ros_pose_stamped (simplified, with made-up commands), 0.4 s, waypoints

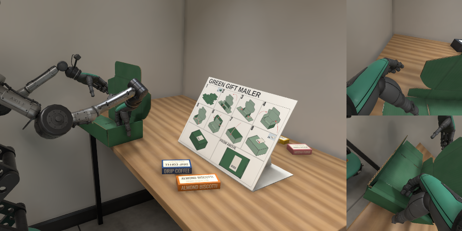R 556 -100 827, 0 -1 -100, -11 99 -1, 52, tips 15 0 126, 21 65 124, 4 69 125, -12 65 121, -28 90 109. L 574 226 917, 30 -60 -74, -90 -44 -1, 96, tips 15 12 123, 21 -106 124, 4 -106 126, -13 -107 122, -28 -105 102. Base. Camera 158 -1134 1265, 50 80 -32, 85 -53 1
right_pose: {position: {x: 0.5561, y: -0.0997, z: 0.8272}, orientation: {x: 0.056, y: -0.998, z: 0.005, w: 0.000}}
right_gripper: {position: 0.0516}
right_thumb: {thumb_x: 0.0152, thumb_y: 0.0004, thumb_z: 0.1261}
right_index: {index_x: 0.0207, index_y: 0.0650, index_z: 0.1242}
right_middle: {middle_x: 0.0044, middle_y: 0.0690, middle_z: 0.1246}
right_ring: {ring_x: -0.0120, ring_y: 0.0648, ring_z: 0.1213}
right_little: {little_x: -0.0277, little_y: 0.0902, little_z: 0.1089}
left_pose: {position: {x: 0.5739, y: 0.2262, z: 0.9169}, orientation: {x: 0.791, y: -0.495, z: 0.308, w: 0.185}}
left_gripper: {position: 0.0960}
left_thumb: {thumb_x: 0.0148, thumb_y: 0.0121, thumb_z: 0.1230}
left_index: {index_x: 0.0212, index_y: -0.1061, index_z: 0.1237}
left_middle: {middle_x: 0.0039, middle_y: -0.1058, middle_z: 0.1256}
left_ring: {ring_x: -0.0126, ring_y: -0.1071, ring_z: 0.1219}
left_little: {little_x: -0.0283, little_y: -0.1046, little_z: 0.1020}
base: {forward: 0.0000, left: 0.0000, turn_left: 0.000}

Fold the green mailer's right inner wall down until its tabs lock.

right_pose: {position: {x: 0.5573, y: -0.1017, z: 0.8152}, orientation: {x: 0.053, y: -0.999, z: 0.008, w: 0.001}}
right_gripper: {position: 0.0511}
right_thumb: {thumb_x: 0.0152, thumb_y: 0.0002, thumb_z: 0.1261}
right_index: {index_x: 0.0207, index_y: 0.0644, index_z: 0.1243}
right_middle: {middle_x: 0.0044, middle_y: 0.0686, middle_z: 0.1242}
right_ring: {ring_x: -0.0121, ring_y: 0.0645, ring_z: 0.1213}
right_little: {little_x: -0.0277, little_y: 0.0898, little_z: 0.1090}
left_pose: {position: {x: 0.5739, y: 0.2263, z: 0.9166}, orientation: {x: 0.791, y: -0.495, z: 0.309, w: 0.185}}
left_thumb: {thumb_x: 0.0149, thumb_y: 0.0116, thumb_z: 0.1233}
left_index: {index_x: 0.0212, index_y: -0.1065, index_z: 0.1239}
left_middle: {middle_x: 0.0040, middle_y: -0.1056, middle_z: 0.1255}
left_ring: {ring_x: -0.0126, ring_y: -0.1071, ring_z: 0.1220}
left_little: {little_x: -0.0283, little_y: -0.1049, little_z: 0.1025}
